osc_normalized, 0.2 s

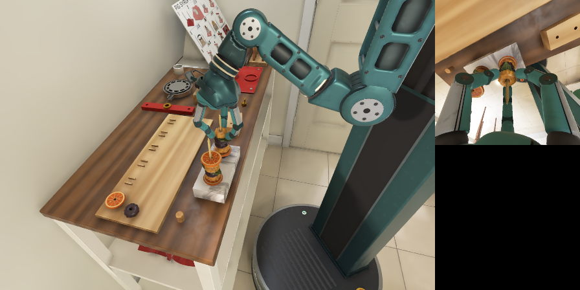R 336 -150 964, 0 0 -100, -100 2 0, 32, tips 0 -25 152, 22 12 152, -20 11 152. Base. Camera 478 296 1356, -20 -70 -69, -94 34 -7

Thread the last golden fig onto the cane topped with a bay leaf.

[-0.001, 0.000, 0.071, 0.000, 0.000, 0.000, 0.54, 0.000, -0.013, 0.004, 0.007, 0.010, 0.003, -0.007, 0.007, 0.003, 0.000, 0.000, 0.000]
